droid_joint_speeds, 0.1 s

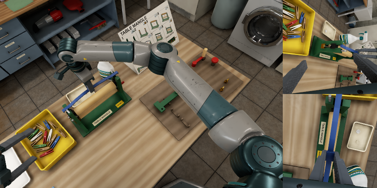R joints 84 43 -74 69 -99 100 -37, 724 -405 257, 0 0 -100, 88 -47 0, 20. L joints 88 12 -90 48 135 -60 23, 797 -77 299, 1 -79 -62, 1 -62 79, 128. Torso joints 839. Base. Camera 313 -73 994, 20 -45 -87, -94 -34 -4

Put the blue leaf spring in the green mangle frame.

[-0.06, 0.02, -0.01, 0.03, -0.01, -0.06, 0.01, 0.99, 0.00, 0.00, 0.00, 0.00, 0.00, 0.00, 0.00, 0.00, 0.000, 0.000, 0.000, 0.00]
